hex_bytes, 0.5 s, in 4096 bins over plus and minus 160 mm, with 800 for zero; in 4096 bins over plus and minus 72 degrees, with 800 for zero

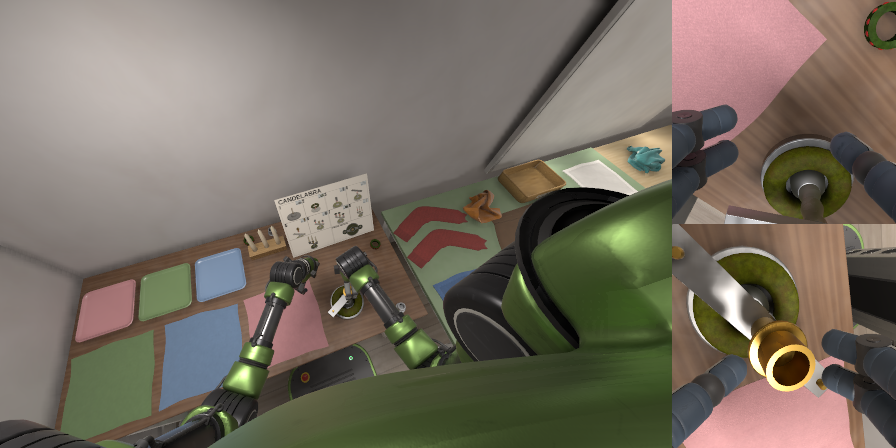R 46 891 277, 6 95 -30, 19 -31 -93, 44, tips 0 -31 146, 12 31 147, -12 30 147. L -105 905 311, 0 100 0, 54 0 84, 55, tips 0 37 145, 12 -36 146, -12 -35 146. Base. Head -20 58. Camera 1073, 0 85 53, 100 0 0

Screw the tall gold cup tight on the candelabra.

80D7FD80E800800800B9A80083B7FF8007C38008007B88018008008008008008008F4800800800800800800800800800800800800800800
